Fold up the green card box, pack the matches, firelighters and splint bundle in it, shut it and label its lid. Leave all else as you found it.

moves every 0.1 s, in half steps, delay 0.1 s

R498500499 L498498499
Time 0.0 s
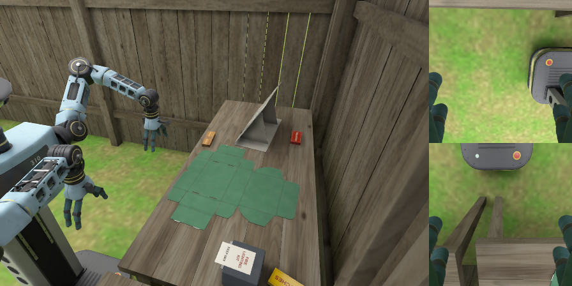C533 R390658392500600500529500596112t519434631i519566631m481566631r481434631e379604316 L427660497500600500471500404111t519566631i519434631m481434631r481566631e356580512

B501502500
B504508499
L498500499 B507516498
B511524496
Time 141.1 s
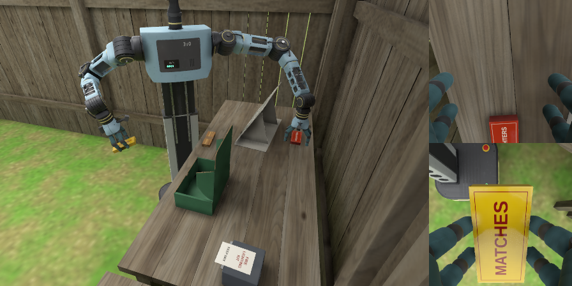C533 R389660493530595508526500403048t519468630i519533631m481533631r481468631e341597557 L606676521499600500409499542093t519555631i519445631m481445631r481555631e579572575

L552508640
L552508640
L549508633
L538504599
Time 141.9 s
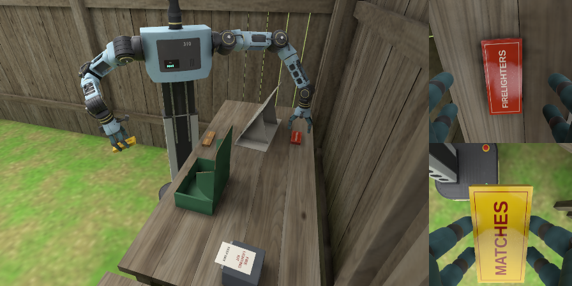C533 R389660493530595508526500403048t519468630i519533631m481533631r481468631e341597557 L621679558500600500409500541093t519555631i519445631m481445631r481555631e578566584

hold
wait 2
L496498499
hold
L496498499
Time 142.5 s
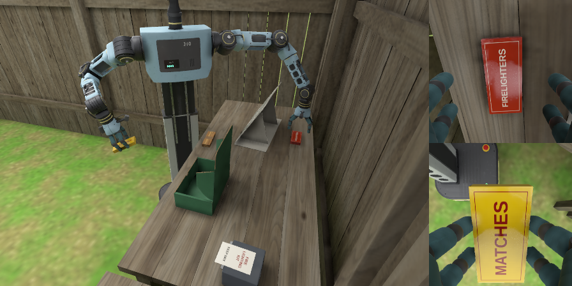C533 R389660493530595508526500403048t519468630i519533631m481533631r481468631e341597557 L621679558500600500409500541093t519555631i519445631m481445631r481555631e578566584

hold
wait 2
L502530515500494500500t500495500i500504500m500504500r500495500
L505560526500488500500
L505576526500486500500t500495500i500504500
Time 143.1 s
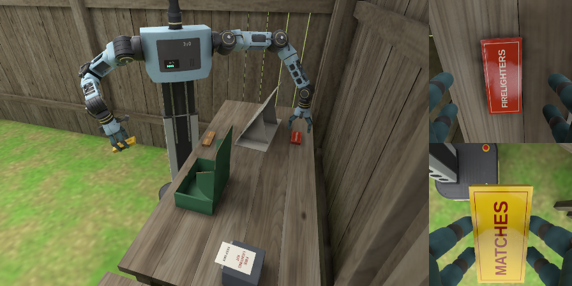C533 R389660493530595508526500403048t519468630i519533631m481533631r481468631e341597557 L621680558500600500409500541092t519554631i519446631m481446631r481554631e578566584

L503574519t500495500i500504500m500504500r500495500
L501566511t500495500i500504500m500504500r500495500
L498556506t500495500i500504500m500504500r500495500
L499538502t500495500i500504500m500504500r500495500
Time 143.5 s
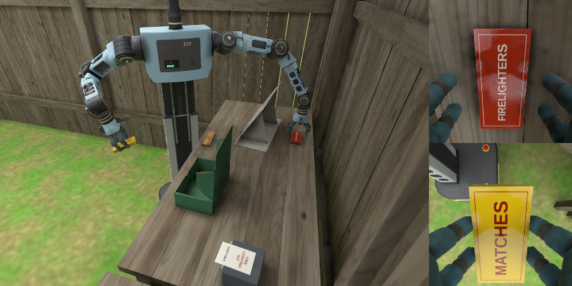C533 R389660493530595508526500403048t519468630i519533631m481533631r481468631e341597557 L622691562499600500406499535081t519548631i519450631m481450631r481548631e578576578

Lt500495500i500504500m500504500r500495500
L498508499t500495500i500504500m500504500r500495500
Lt500495500i500504500m500504500r500495500
Lt500495500i500505500m500504500r500495500
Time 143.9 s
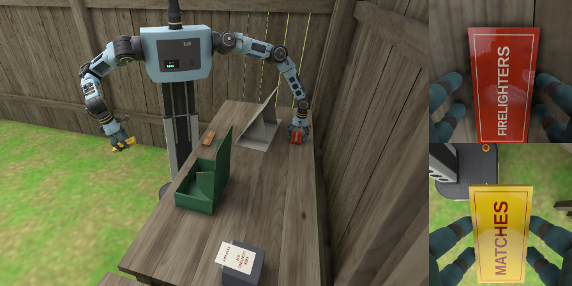C533 R389660493530595508526500403048t519468630i519533631m481533631r481468631e341597557 L622696562500600500406500535071t519542631i519454631m481454631r481543631e578580576

Lt500495500m500504500r500495500
Lt500495500i500505500m500504500r500495500
Lt500495500i500505500m500505500r500495500
Lt500495500i500505500r500495500
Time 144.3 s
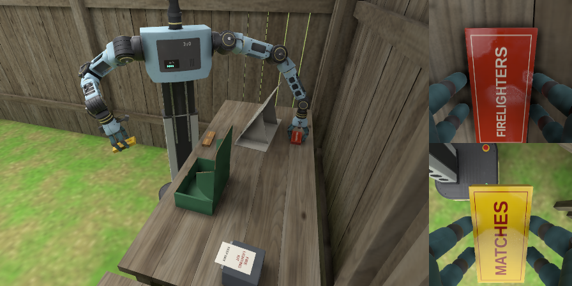C533 R389660493530595508526500403048t519468630i519533631m481533631r481468631e341597557 L622696562500600500406500535061t519536631i519459631m481458631r481538631e578581576

Lt500495500i500505500m500505500r500495500
Lt500501500i500500499m500505500r500495500
Lt500501500m500505500r500499500
Lt500495499i500508499m500507499r500493499
Lt500489498i500516498m500515498r500485497
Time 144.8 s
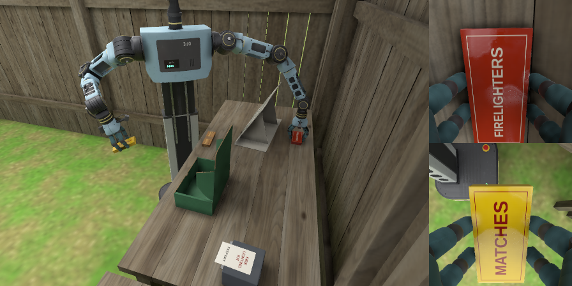C533 R389660493530595508526500403048t519468630i519533631m481533631r481468631e341597557 L622696562500600500406500535056t519534631i519462631m481463631r481534631e578581576

Lt500485497i500522497m500521496r500478495
L499496502m500521496
L499482502
L498462501
L497436495
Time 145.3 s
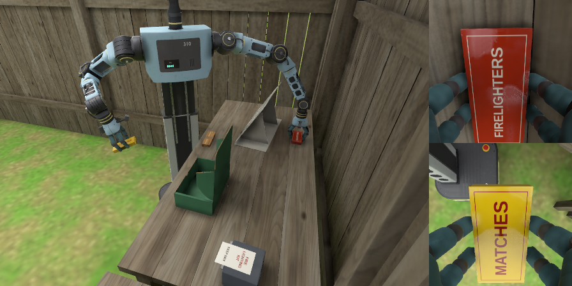C533 R389660493530595508526500403048t519468630i519533631m481533631r481468631e341597557 L622696562500600500406500535052t519531631i519463631m481464631r481532631e578580576

L494414484
L493416480
L494440484
hold
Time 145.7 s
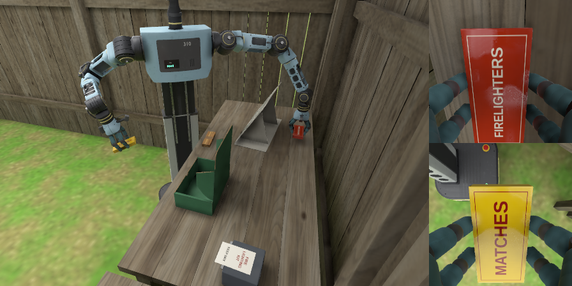C533 R389660493530595508526500403048t519468630i519533631m481533631r481468631e341597557 L621684560500600500406500535052t519531631i519463631m481464631r481532631e579570581

hold
hold
hold
hold
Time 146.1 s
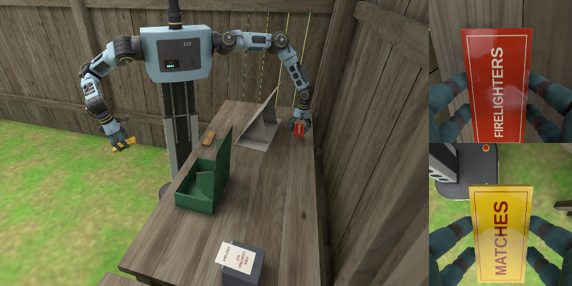C533 R389660493530595508526500403048t519468630i519533631m481533631r481468631e341597557 L621681559500600500406500535052t519531631i519463631m481464631r481532631e579567583

L483492456
L466486412
L455480376
L450478360
